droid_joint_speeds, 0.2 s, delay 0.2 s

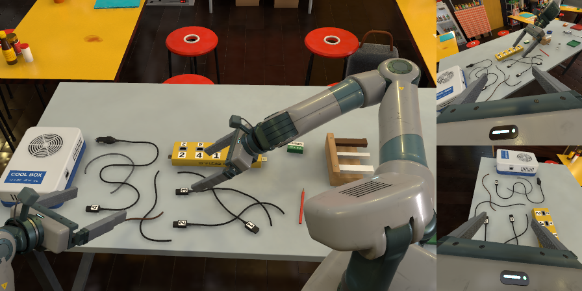R joints 103 68 -105 138 -128 53 58, 583 -241 940, 67 33 -67, 44 -90 0, 128. L joints 59 31 -23 107 -83 85 -18, 608 76 1073, 12 -87 -48, -99 -15 2, 128. Torso joints 595. Camera -11 384 1836, 47 -55 -69, -77 -63 -3

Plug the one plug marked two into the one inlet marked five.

[-0.04, -0.30, -0.24, 0.00, -0.32, -0.08, 0.26, 0.00, 0.02, 0.00, 0.00, -0.01, 0.01, 0.01, 0.01, 0.00, -0.012]
